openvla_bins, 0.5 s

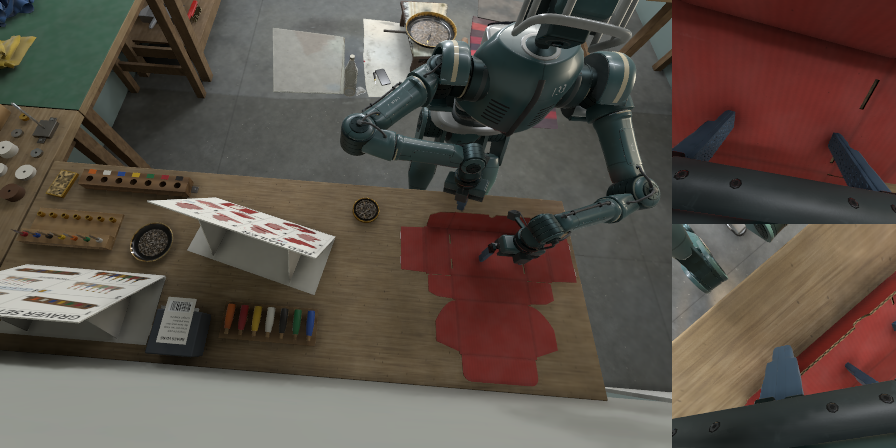R 393 -58 943, 21 53 82, 85 32 -42, 0. L 513 109 930, -3 46 88, 100 8 -1, 110. Base. Camera 906, 2 -37 -93

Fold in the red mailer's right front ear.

84 127 141 129 81 75 0 128 128 128 128 128 128 255 128 128 128
